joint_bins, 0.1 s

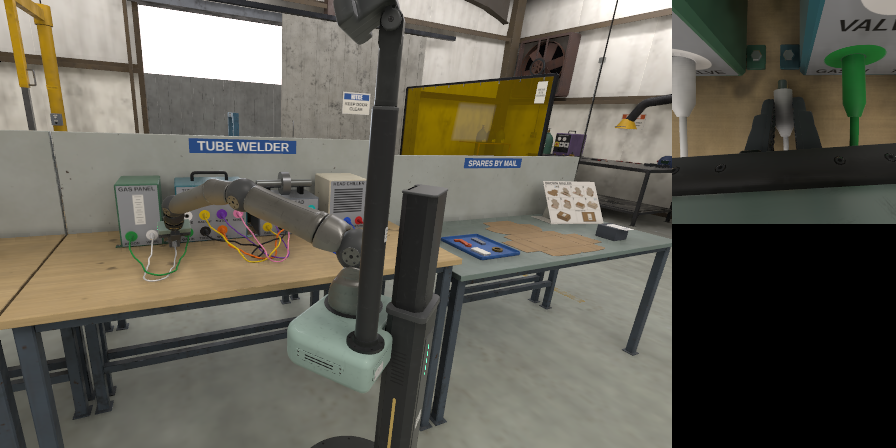R joints -9 69 -19 44 -5 40 42, 861 -41 16, 48 -31 -82, -54 -84 0, 16. Torso joints 519. Base. Camera -348 832 530, 46 -84 -28, -87 -49 5

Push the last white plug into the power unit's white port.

128 126 128 128 128 130 128 0 128 128 128 128
